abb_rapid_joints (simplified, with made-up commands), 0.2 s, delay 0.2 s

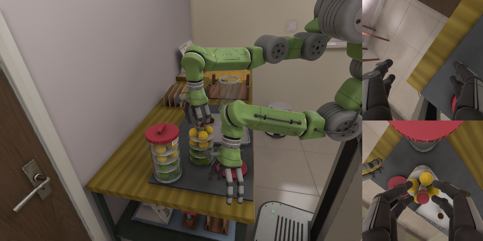R joints -45 39 43 16 139 120 -145, 494 217 212, 0 0 -100, 86 -51 0, 38, tips 18 -27 146, 18 27 147, -18 27 146, -18 -27 147. L joints 24 -40 48 94 124 114 -111, 323 393 88, 1 35 -94, 69 -68 -25, 124, tips 18 70 146, 18 -70 147, -18 -70 147, -18 70 146. Torso joints 834. Base. Camera 184 861 632, 45 -74 -50, -88 -47 -8
T_ROB_R: MoveAbsJ [-45.1,39.0,42.9,15.6,138.6,120.5,-145.3], v10, fine, tool0;
T_ROB_R: g_MoveTo 38.4;
T_ROB_R: Set_thumb [18.4,-27.0,146.5];
T_ROB_R: Set_index [18.4,27.3,146.7];
T_ROB_R: Set_middle [-18.4,27.1,146.5];
T_ROB_R: Set_ring [-18.4,-27.4,146.5];
T_ROB_L: MoveAbsJ [24.0,-39.5,48.5,94.1,123.6,114.5,-110.9], v10, fine, tool0;
T_ROB_L: g_MoveTo 123.6;
T_ROB_L: Set_thumb [18.4,69.6,146.3];
T_ROB_L: Set_index [18.4,-69.9,146.5];
T_ROB_L: Set_middle [-18.4,-69.9,146.5];
T_ROB_L: Set_ring [-18.4,70.0,146.5];
Set_torso [833.8];
Set_base [0.0,0.0,0.0];

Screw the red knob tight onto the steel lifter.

T_ROB_R: MoveAbsJ [-45.1,38.9,42.9,15.6,138.6,120.5,-145.3], v10, fine, tool0;
T_ROB_R: g_MoveTo 38.2;
T_ROB_R: Set_index [18.4,27.2,146.7];
T_ROB_R: Set_middle [-18.4,27.2,146.4];
T_ROB_R: Set_ring [-18.4,-27.6,146.5];
T_ROB_L: MoveAbsJ [17.9,-41.4,46.7,97.2,120.9,112.7,-102.3], v150, fine, tool0;
T_ROB_L: g_MoveTo 125.3;
T_ROB_L: Set_thumb [18.4,70.2,146.0];
T_ROB_L: Set_index [18.4,-70.1,146.6];
T_ROB_L: Set_middle [-18.4,-70.1,146.6];
T_ROB_L: Set_ring [-18.4,70.1,146.6];
